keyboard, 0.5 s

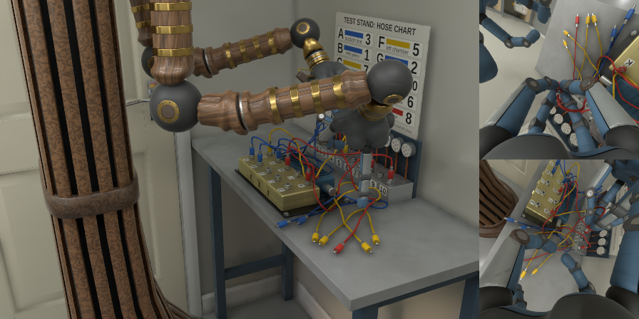R 242 419 1094, -9 71 70, 99 0 13, 17, tips 0 -19 162, 146 0 157, 0 18 163, -146 0 157. L 272 412 1225, 35 76 -55, -93 30 -19, 8, tips 0 15 178, 14 0 178, 0 -13 178, -13 0 179. Camera 1485, -1 38 93, 100 3 0

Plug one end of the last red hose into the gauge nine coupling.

R> a12 f19 w1 k4 e5 j3 L> d23 f5 w15 i5 q17 j9 x8
